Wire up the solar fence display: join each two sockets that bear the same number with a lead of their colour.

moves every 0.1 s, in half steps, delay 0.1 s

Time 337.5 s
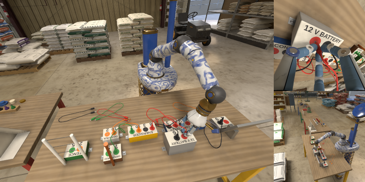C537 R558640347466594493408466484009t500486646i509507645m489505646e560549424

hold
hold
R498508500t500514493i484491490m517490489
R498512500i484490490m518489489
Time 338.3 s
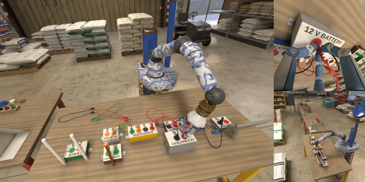C537 R558641347466594493407466484009t500486646i509507645m489505645e561550423

R498504500t500511495i488492493m513492493
R498502500t500504499i496497498m505497498
R500500500t500499500i501500500m499500500
Rt500499500i501501500m499501500
R500500500502500498500t500498499i501501499m499501499
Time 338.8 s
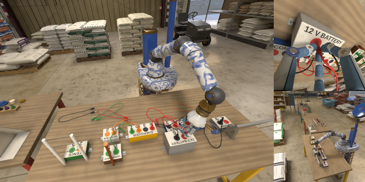C537 R558641347466594493407466484012t500485647i510507646m488506646e561550423

R498494500504500487500t500498499i502501499m499501499e473492494
R496490499504500477500t500495500i505502500m496502500
R496484499505500471500i506502501m496503500
R498484500508498466500m496503501
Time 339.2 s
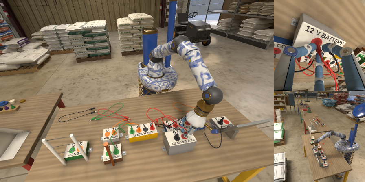C537 R558640347474597495405474483017t500482646i513509645m486507646e556548423

R498484500506498466500i503501501
R496486499505500471500
R498492500503500481500
hold
